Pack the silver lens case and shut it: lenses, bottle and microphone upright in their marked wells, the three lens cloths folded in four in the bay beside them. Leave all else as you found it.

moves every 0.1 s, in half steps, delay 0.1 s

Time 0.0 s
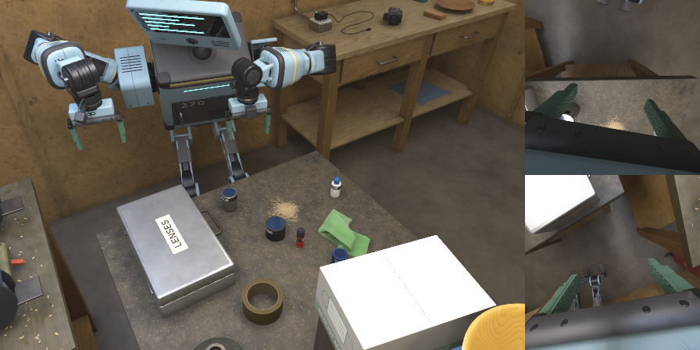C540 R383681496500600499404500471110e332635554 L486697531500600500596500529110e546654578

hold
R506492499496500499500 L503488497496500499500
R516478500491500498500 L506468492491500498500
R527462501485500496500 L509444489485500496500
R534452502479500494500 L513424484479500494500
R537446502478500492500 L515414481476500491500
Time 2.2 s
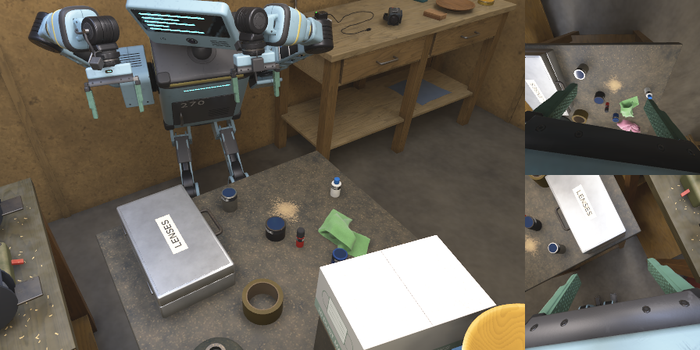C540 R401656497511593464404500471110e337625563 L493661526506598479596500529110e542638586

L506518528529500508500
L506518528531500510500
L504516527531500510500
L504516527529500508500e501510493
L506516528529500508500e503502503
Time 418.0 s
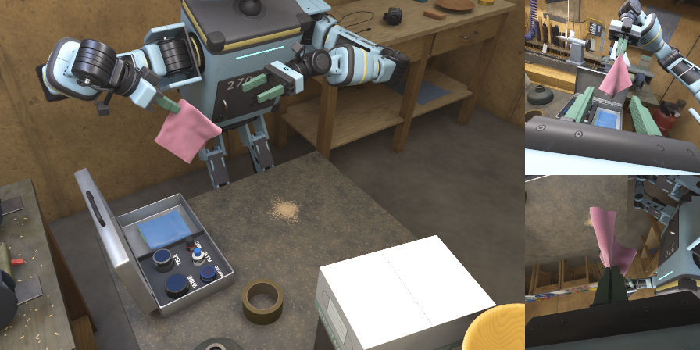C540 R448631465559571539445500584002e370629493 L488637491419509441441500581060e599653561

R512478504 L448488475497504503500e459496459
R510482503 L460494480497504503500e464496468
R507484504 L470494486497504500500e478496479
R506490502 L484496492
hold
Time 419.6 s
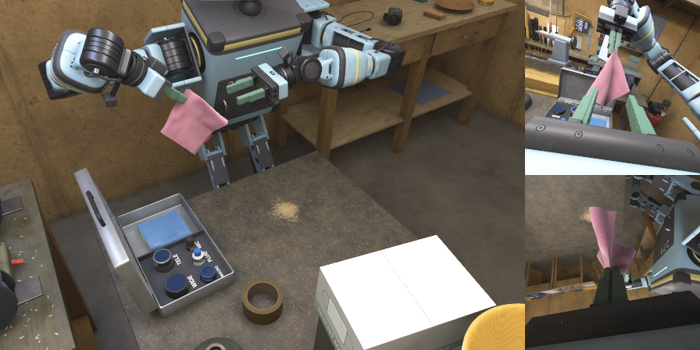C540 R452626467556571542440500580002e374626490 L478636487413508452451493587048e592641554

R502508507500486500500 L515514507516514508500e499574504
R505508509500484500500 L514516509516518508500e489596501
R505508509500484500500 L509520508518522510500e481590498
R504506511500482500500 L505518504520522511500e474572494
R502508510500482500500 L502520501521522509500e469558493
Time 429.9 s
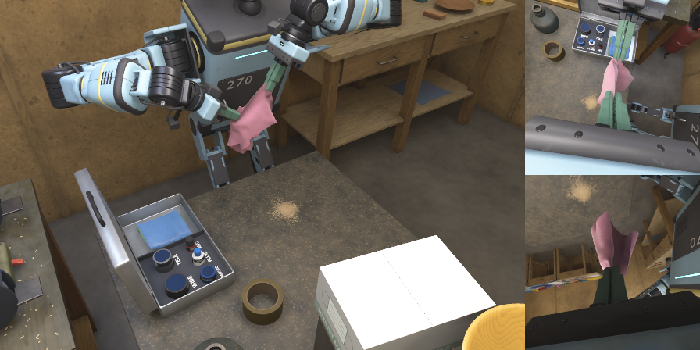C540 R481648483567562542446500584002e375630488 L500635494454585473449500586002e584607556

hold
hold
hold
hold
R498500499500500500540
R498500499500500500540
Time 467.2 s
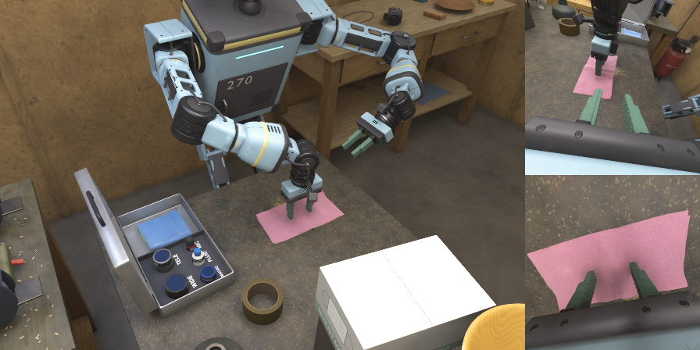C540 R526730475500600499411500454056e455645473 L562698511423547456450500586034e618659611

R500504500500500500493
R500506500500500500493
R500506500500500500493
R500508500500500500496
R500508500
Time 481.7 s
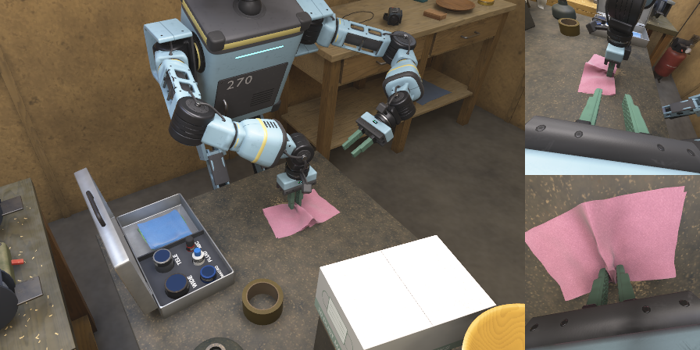C540 R523731485500600499411500454022e454646472 L562698511423547456450500586034e618659611

R501488498
R503488497
R505486491
R511486480
R514490470
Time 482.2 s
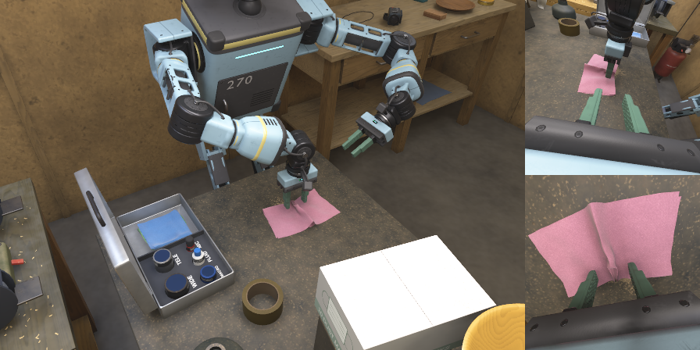C540 R523728484500600499411500453050e453644472 L562698511423547456450500586034e618659611

R517496467
R515500469
R511502478
R506504487
hold
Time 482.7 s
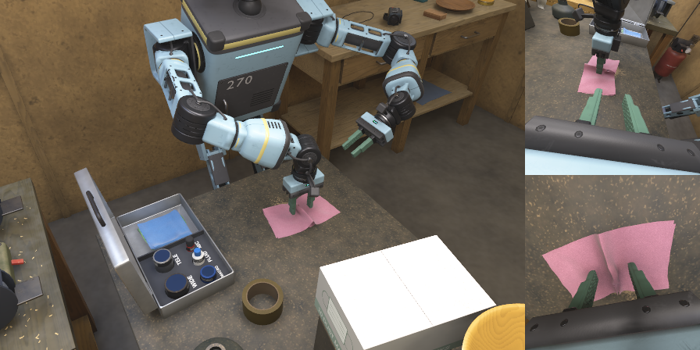C540 R527727477500600499411500453050e455645473 L562698511423547456450499586034e618659611

hold
hold
R502502501
R502506501
R502510501
R500510500
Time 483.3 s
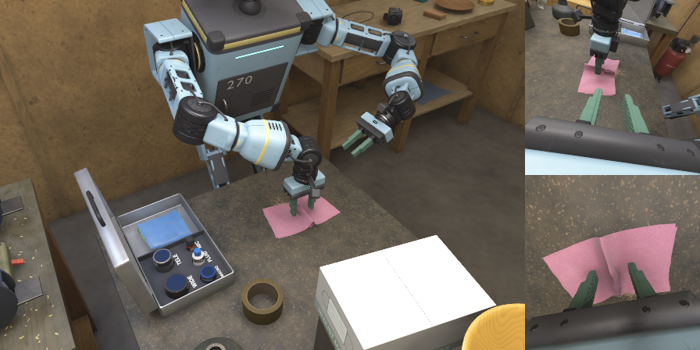C540 R527728476500600499411500454050e456646473 L562698511423547456450500586034e618659611

R500508500
R500508500e504498501
R500510500
R500508500
R500508500
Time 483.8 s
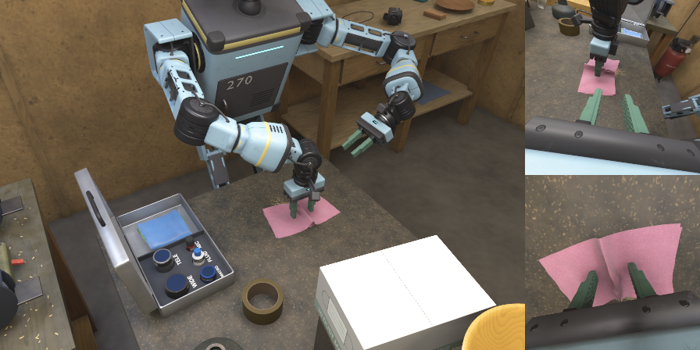C540 R528730476500600499411500454050e457646473 L562698511423547456450499587034e618659611

R500506500
R500506500
R500506500
R500506500
R500506500
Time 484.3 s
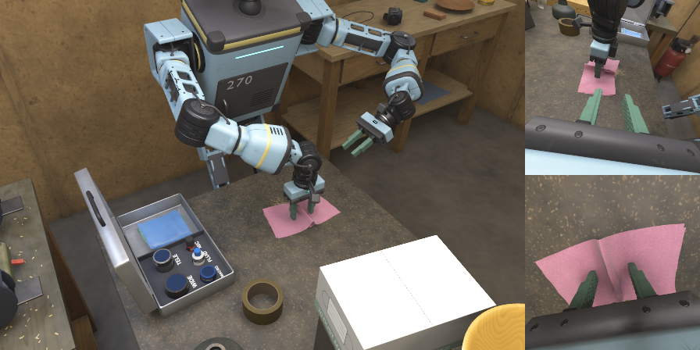C540 R528732476500600499411500454050e457648474 L562698511423547456450500586034e618659611

R500506500
R500500500
hold
hold
hold
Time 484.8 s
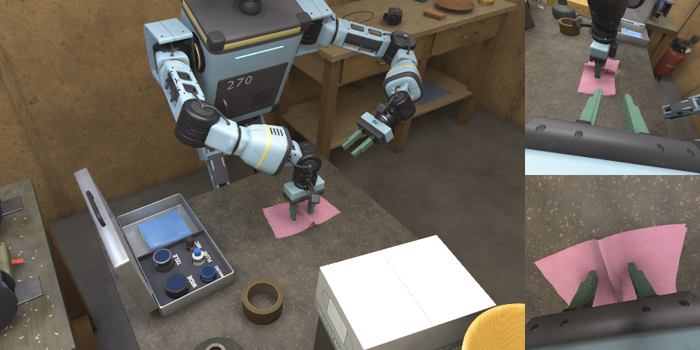C540 R528732476500600499411500454050e457648474 L562698511423547456450499586034e618659611

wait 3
R499502502
R499504502
R500506500
hold
R500506500500500500500
hold
hold
R500506500500500500493
hold
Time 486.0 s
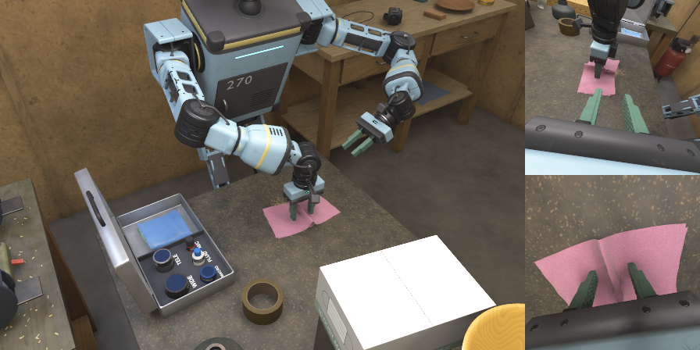C540 R528733476501600499411500454050e457648474 L562698511423547456450500586034e618659611

R497506500500500500493
hold
R498506499500500500493
hold
R500506500500500500493
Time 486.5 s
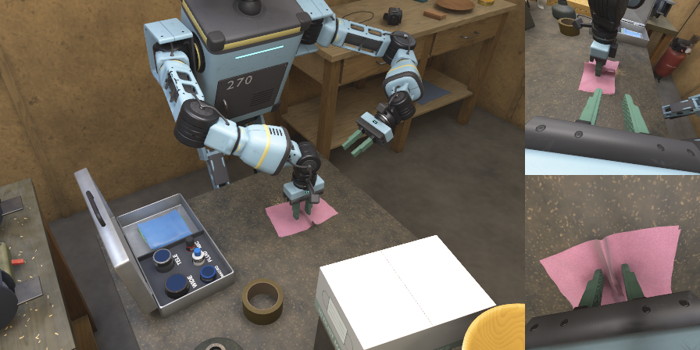C540 R528733476501600499411501454030e456648473 L562698511423547456450500586034e618659611

hold
R499506502502500501493
hold
R500506500500500500493
hold
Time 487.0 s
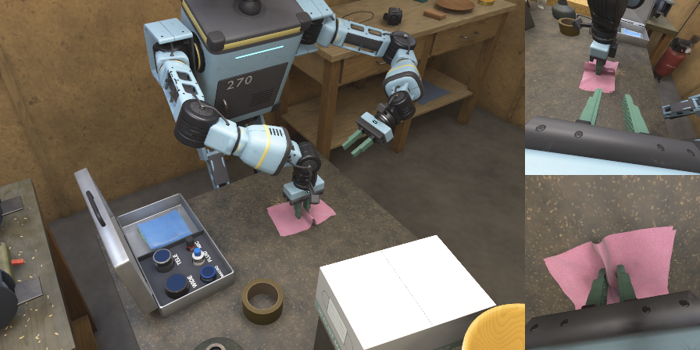C540 R528733476501600500411500454016e456648474 L562698511423547456450500586034e618659611

R499506502500500500497
hold
R497506500499500502497
hold
hold
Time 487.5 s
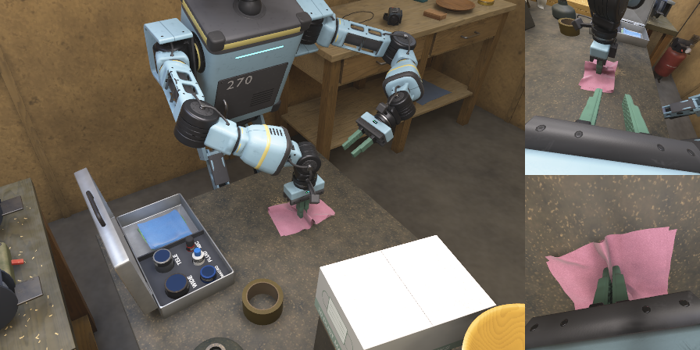C540 R528732476501600499411500454003e457648474 L562698511423547456450500586034e618659611

hold
hold
R497506500502500501504
hold
R498506499500500500500
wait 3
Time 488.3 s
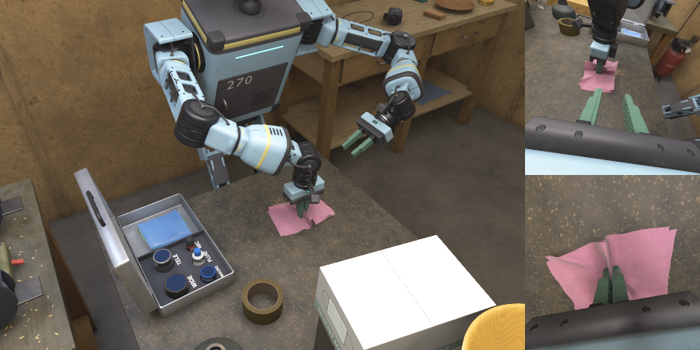C540 R528733476501600499411500454003e457648474 L562698511423547456450500586034e618659611

R497508500
hold
R497506500
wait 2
R500500500
hold
R500496500
R498490499
R498484499
R500480500
R500474500
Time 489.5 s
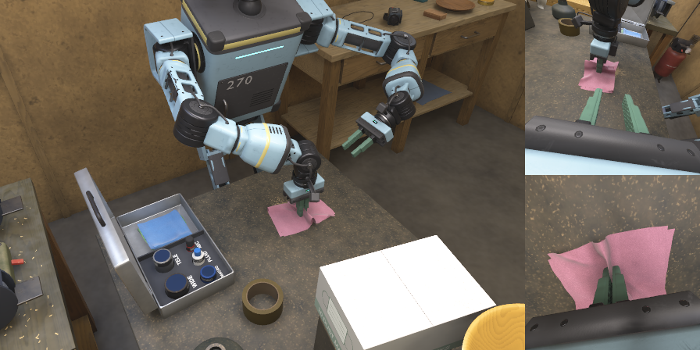C540 R527730476501600499411500454003e456646473 L562698511423547456450500587034e618659611

R500468500
R502462501
R500456500
R500454497
R500452500e496468499
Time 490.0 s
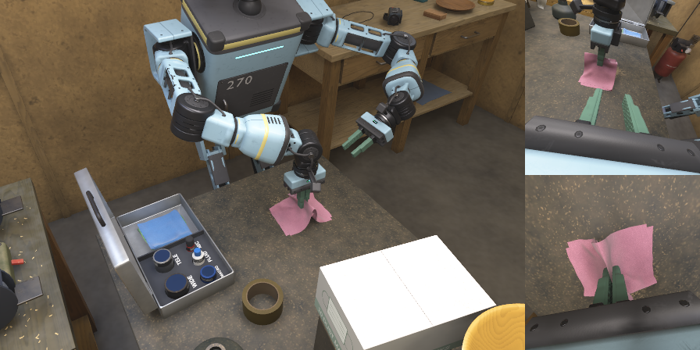C540 R528721476501600499411500454003e454642472 L562698511423547456450500586034e618659611

R502450501
R500450500
R500456500
R501458498
R500462500
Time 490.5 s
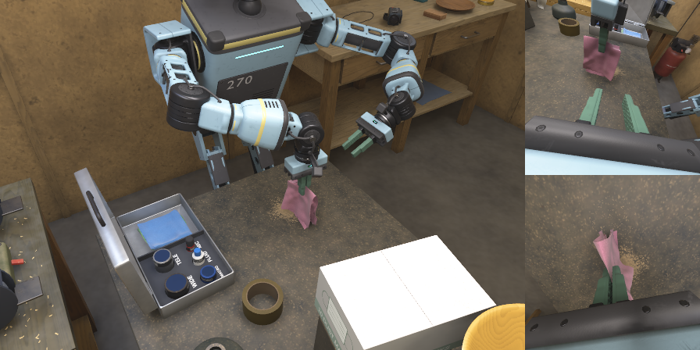C540 R528708476501600499411500454003e453635472 L562698511423547456450499586034e618659611

R500470500
R500484500
R500496500
hold
hold
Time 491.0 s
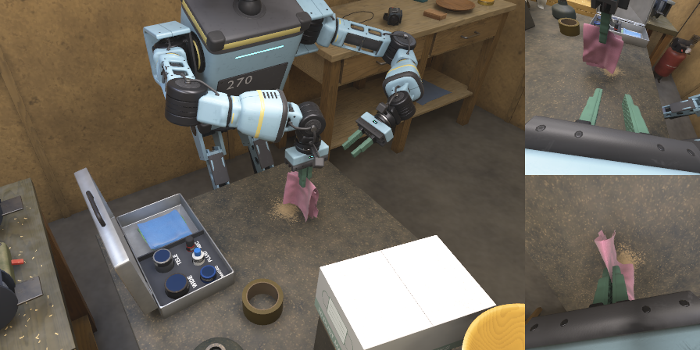C540 R528701476501600499411500454003e452632472 L562698511423547456450499586034e618659611

hold
hold
hold
hold
hold
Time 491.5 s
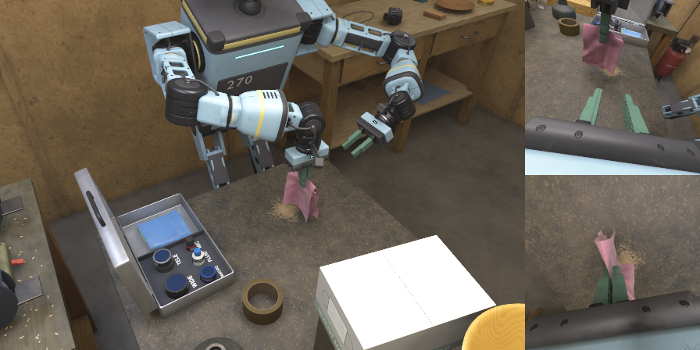C540 R528701476501600499411500454003e452632472 L562698511423547456450500586034e618659611

hold
hold
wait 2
R490494500502506501500
R479488501500512503500
R466482501500516503500e473476496
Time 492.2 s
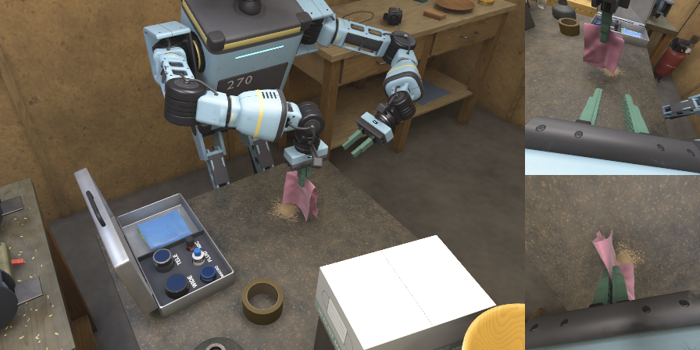C540 R526701476500600500410500457003e451632472 L562698511423547456450499586034e618659611

R456478500500518503500e464478494
R448474501500520503500e452482492
R441476503502522504500e451482494
R439478505502524504500e447482495
R438482504502526504500e446484497
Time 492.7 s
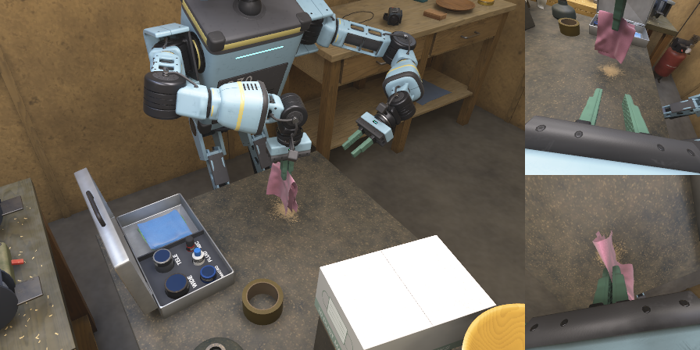C540 R511694477497600500403497476003e437625470 L562698511423547456450500586034e618659611

R438484504502526504500
R437486505503526505500
R437482505501528506500
R435486507501530506500
R435488507502530504500
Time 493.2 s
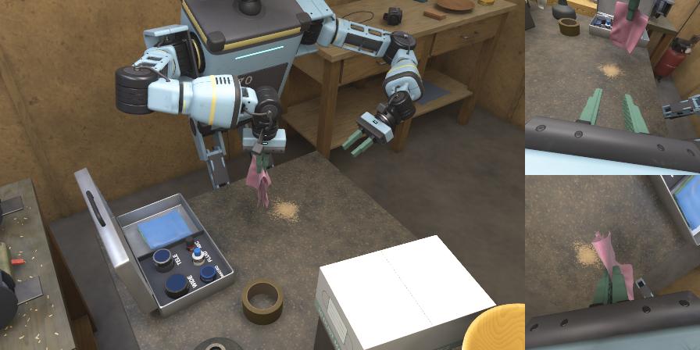C540 R495690478494600502400494500003e425623470 L562698511423547456450500586034e618659611

R435490507503530505500
R435492507502530507500
R434494505501530506500e443496513
R435496504502530504500e439498515
R437498505502530504500e439502518 Le500498497
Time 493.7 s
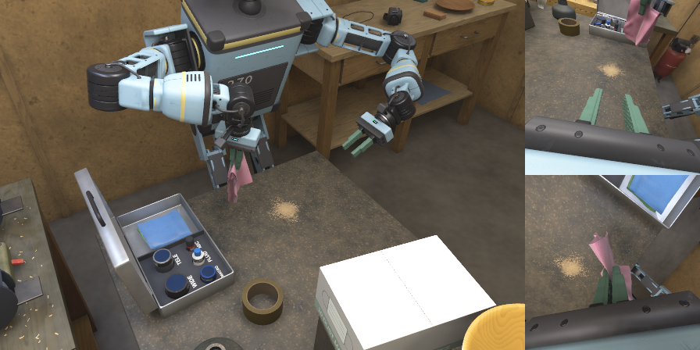C540 R477688480491599506405490528003e408622473 L562698511423547456450500587034e618659611

R435500507502530507500
R434498505502530507500
R435496504502530504500
R434498505502530504500
R434500505501528506500
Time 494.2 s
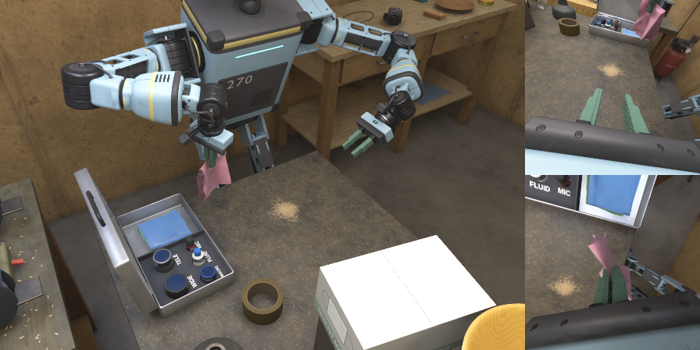C540 R458687482490599512419485556003e387626481 L562698511423547456450500586034e618659611

R435500504501528506500
R436500502501526506500
R435500501502524504500
R432500501502524504500
R429500499502524504500
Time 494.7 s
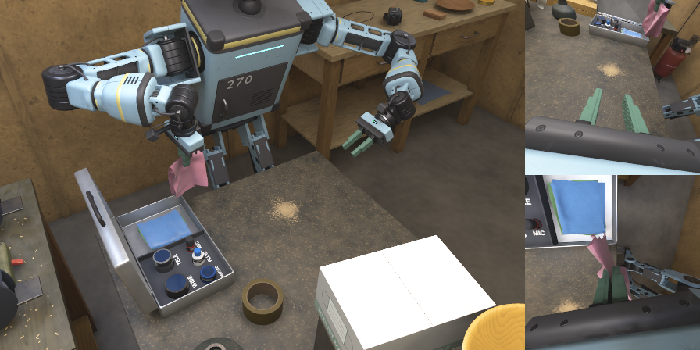C540 R441687483489598515434482572003e374631489 L562698511423547456450499586034e618659611

R432502498501520506500
R433502500499518504500
R438502504500516503500
R440504508500514503500
R442510517500508503500e467540556
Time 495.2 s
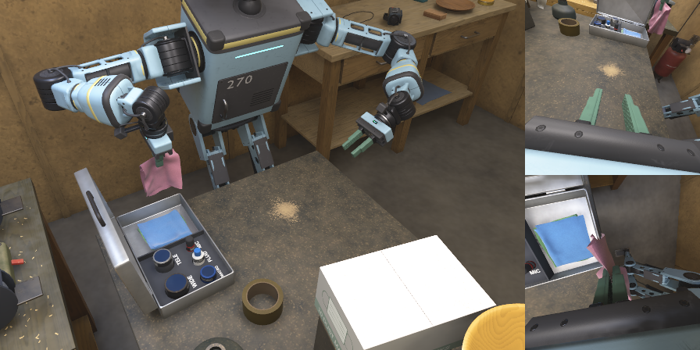C540 R423688483490598517448480583003e360640504 L562698511423547456450500586034e618659611

R443516529
R451524535
R458530536e474518561
R472538528e478500549
R485542519
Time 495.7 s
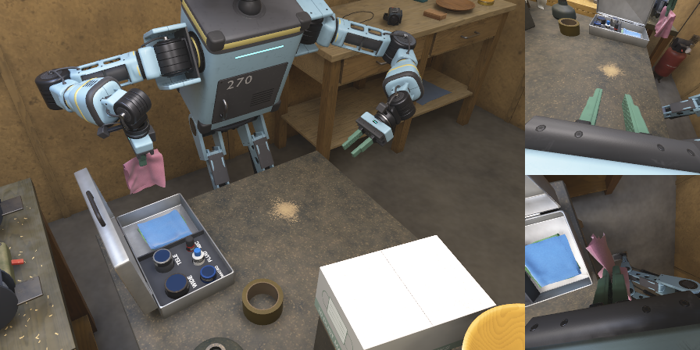C540 R409694491489598518450479584003e351650521 L562698511423547456450500586034e618659611

R492538509
R496528505
R497516503
hold
hold
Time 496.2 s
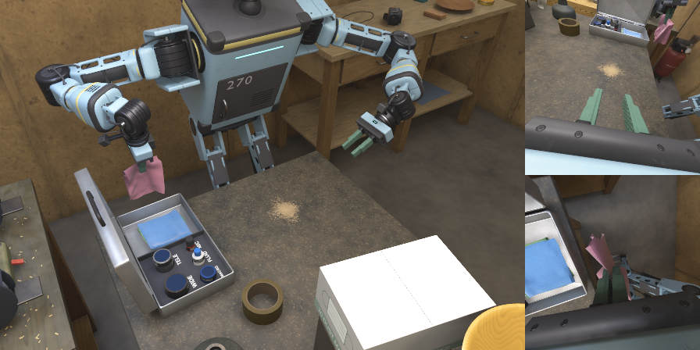C540 R408702493489598518450479584003e349649526 L562698511423547456450500586034e618659611

hold
hold
hold
hold
hold
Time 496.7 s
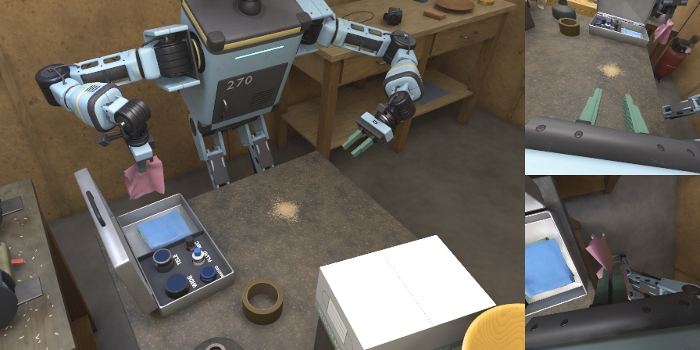C540 R408702493489598518450479584003e349649526 L562698511423547456450500586034e618659611

hold
hold
hold
hold
hold
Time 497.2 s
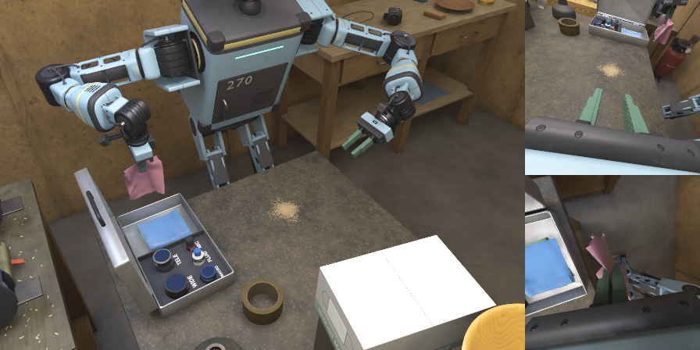C540 R408702493489598518450479584003e349649526 L562698511423547456450499586034e618659611

R503504497
R502510494501502498500
R503514490
R506516487500500500500
R508516484
R511516480
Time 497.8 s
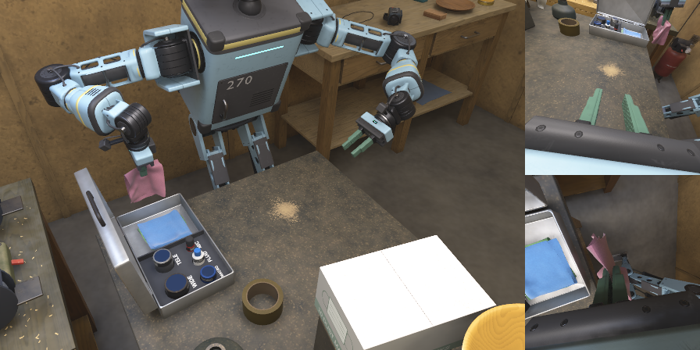C540 R409705491490598518451479584003e350648523 L562698511423547456450500586034e618659611

R511514478502500501500
R512510476
R513508475
R513508475
R512508476502500501500
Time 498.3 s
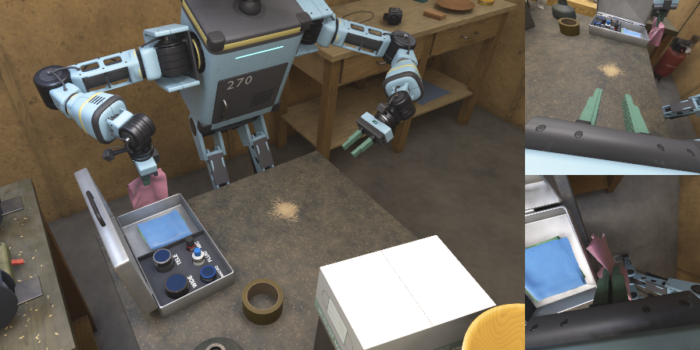C540 R412708485489598519451478584003e353646515 L562698511423547456450500586034e618659611

R512508476
R515506476
R515506476500500500500
R512508476502500501500
R512510476
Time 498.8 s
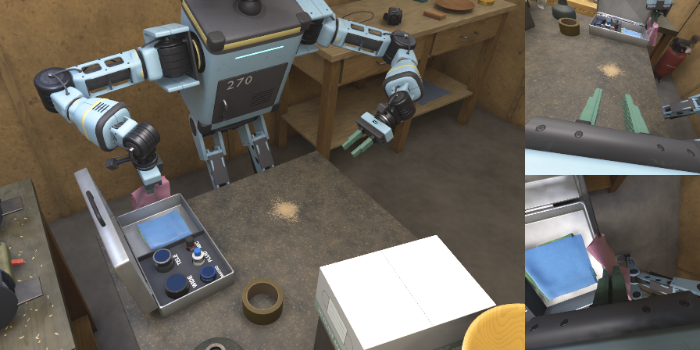C540 R415710478488597520451477584003e358644507 L562698511423547456450500586034e618659611

R513510477
R513512477502500501500
R513512477
R513514477
R512514479502500501500
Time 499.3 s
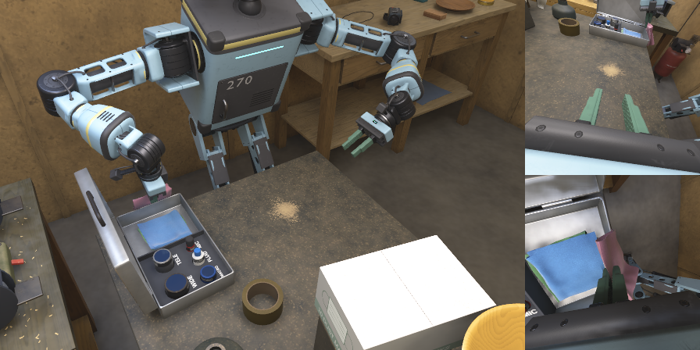C540 R419713472487597522451475583003e363642500 L562698511423547456450500586034e618659611

R513512477
R513512477e524492473
R513512477503500500500
R513512477
R512514479
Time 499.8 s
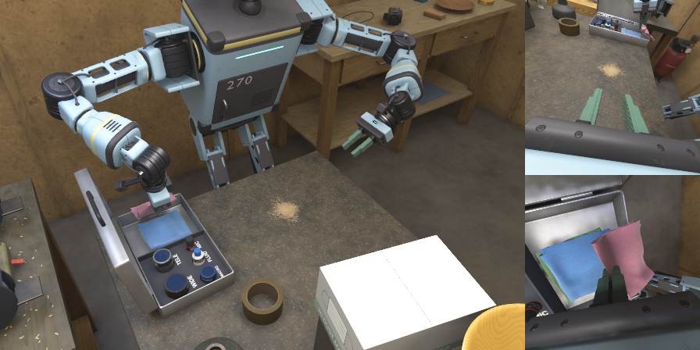C540 R422717465486596523451473583003e369640493 L562698511423547456450499586034e618659611

R512512479
R513512477502500501500
R513514477
R513512477
R513512477
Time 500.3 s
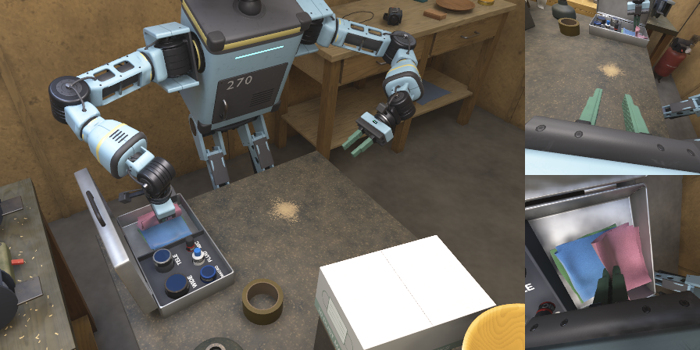C540 R426720459486596525451471583003e375640487 L562698511423547456450500586034e618659611

R513512477
R512510479
R512508482
R509506486502502501500
R506504489
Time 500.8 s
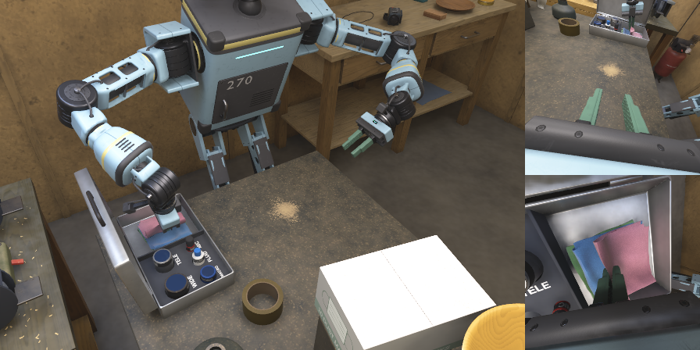C540 R429723454486596525451471583003e381641483 L562698511423547456450500586034e618659611

R502502494500500500500
hold
hold
R500500500500500500529
hold
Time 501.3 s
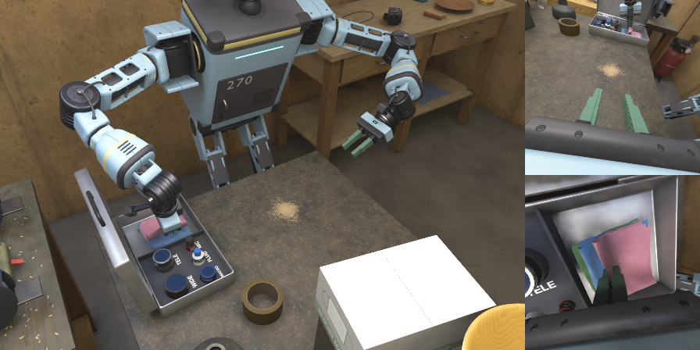C540 R430724452486596525452471583003e383641482 L562698511423547456450500586034e618659611

hold
hold
hold
hold
R504500495
R508496491499498502500e516492490
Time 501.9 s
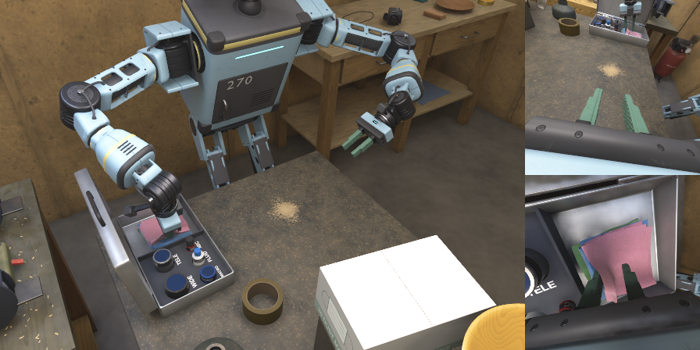C540 R430724452486596525452471583032e383641482 L562698511423547456450499586034e618659611

R513492487
R517488483500500500500
R517484483
R514476486
R512470489
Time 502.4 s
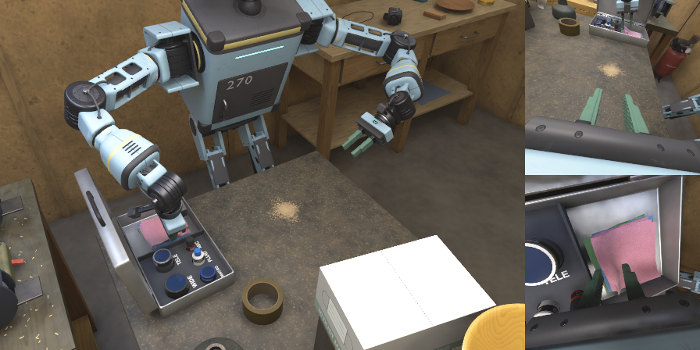C540 R434721448485596525452470582032e387639479 L562698511423547456450499586034e618659611

R509466495
R506464499498498499500
R500466503495496496500
R499466504492494494500
R498464506489492491500
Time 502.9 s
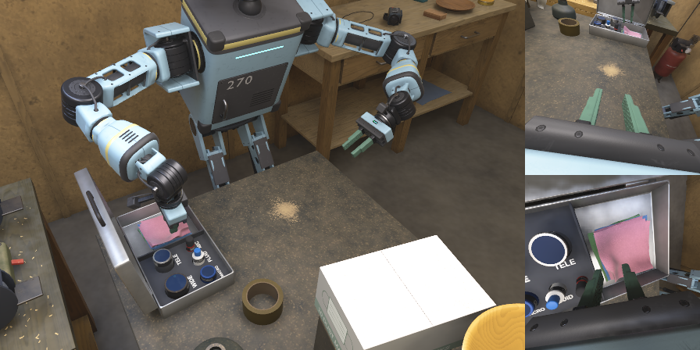C540 R435711447486596523449474582032e386637480 L562698511423547456450499587034e618659611

R498464509486490491500
R497466510485490490500
R497468510486490489500
R497468510486490489500
R497468513488492490500
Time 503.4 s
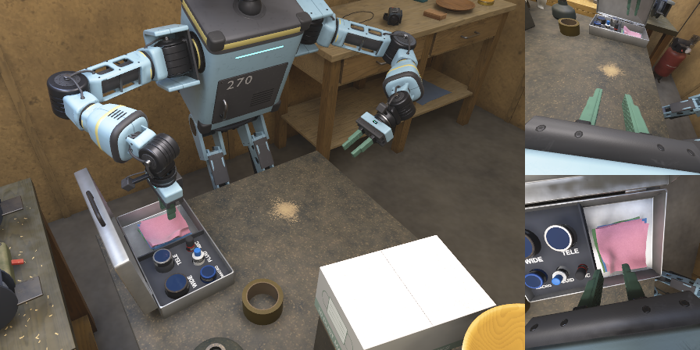C540 R435702450494599509440490579032e376636487 L562698511423547456450499587034e618659611

R497470516491492492500
R497472516494494495500
R496476515494496498500
R497482513
R498486509
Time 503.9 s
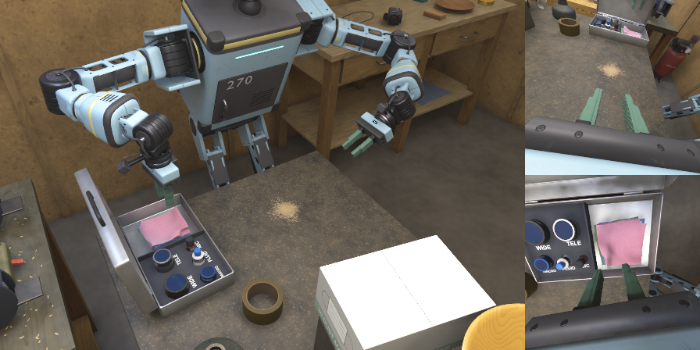C540 R434694454499600500435500576032e369637493 L562698511423547456450499587034e618659611

R499494504501500498500
hold
R500500500
hold
R500498500500498500503
R500494500497492500500
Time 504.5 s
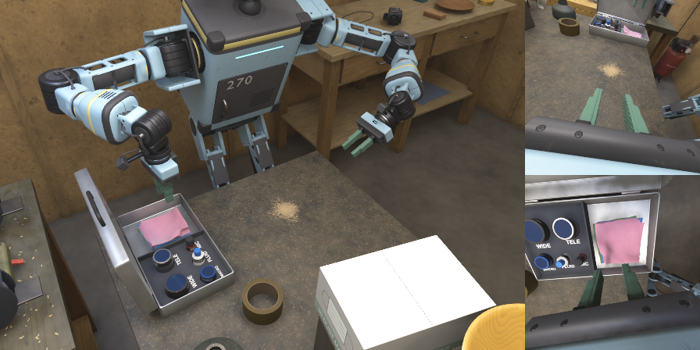C540 R434693455500600500435500576033e368637494 L562698511423547456450499586034e618659611

R501488498497488500500
R500480497497484500500
R499472494496480502500
R498466493496478502500
R498464493494476501500
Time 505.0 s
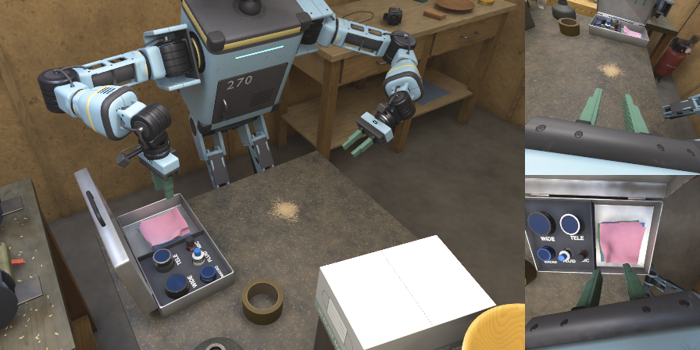C540 R434688454499600497426501567035e368636494 L562698511423547456450500586034e618659611

R498464493494474501500
R496464492494474501500
R496464492494472501500
R495466491496470502500
R495466491496470502500
